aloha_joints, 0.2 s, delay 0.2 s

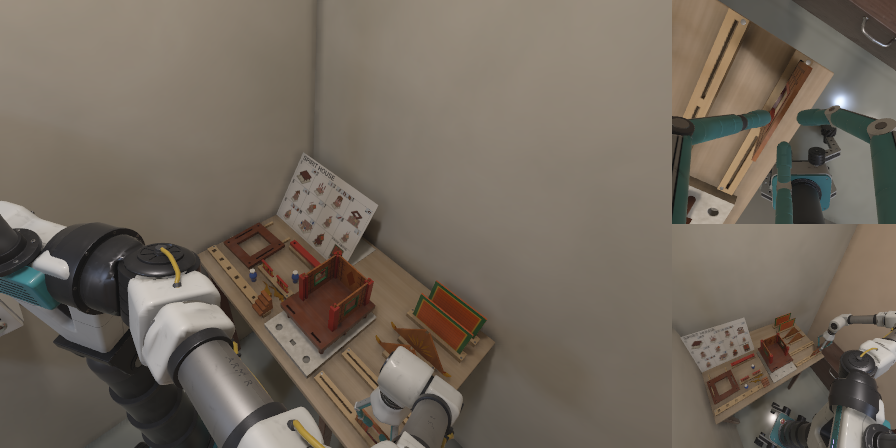R joints 67 128 -111 109 -89 49 9, 80 -604 142, 0 0 -100, -86 51 0, 30, tips 0 -22 199, 18 11 199, -19 11 199. Torso joints 508. Base. Camera -206 -522 1037, 70 16 -69, 29 -96 7
[1.173, 2.230, -1.932, 1.896, -1.545, 0.853, 0.151, 0.17, 0.000, -0.022, 0.199, 0.018, 0.011, 0.199, -0.019, 0.011, 0.199, 0.508, 0.000, 0.000, 0.000]

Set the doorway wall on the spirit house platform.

[1.173, 2.226, -1.930, 1.895, -1.544, 0.854, 0.163, 0.17, 0.000, -0.022, 0.199, 0.018, 0.011, 0.199, -0.019, 0.011, 0.199, 0.508, 0.000, 0.000, 0.000]
